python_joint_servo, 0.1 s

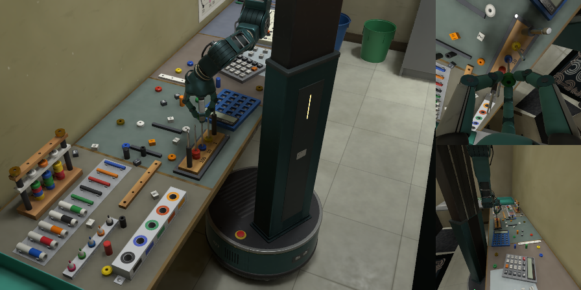R joints -121 13 87 -40 -99 -97, -51 358 163, 0 -1 -100, -86 -50 0, 22, tips 0 -19 151, 17 10 151, -17 10 151. Torso joints 829. Base. Camera -1043 999 1008, 63 -45 -63, -58 -82 0
arm.servo_j([-2.106, 0.233, 1.526, -0.703, -1.725, -1.688])
arm.gripper.move(0.022)
arm.move_thumb(0.000, -0.019, 0.151)
arm.move_index(0.017, 0.010, 0.151)
arm.move_middle(-0.017, 0.010, 0.151)
torso.move(0.829)
base.move(0.000, 0.000, 0.000)

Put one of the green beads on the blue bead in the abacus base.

arm.servo_j([-2.106, 0.233, 1.409, -0.695, -1.634, -1.612])
arm.gripper.move(0.007)
arm.move_thumb(0.000, -0.007, 0.146)
arm.move_index(0.000, 0.001, 0.143)
arm.move_middle(0.000, 0.001, 0.142)
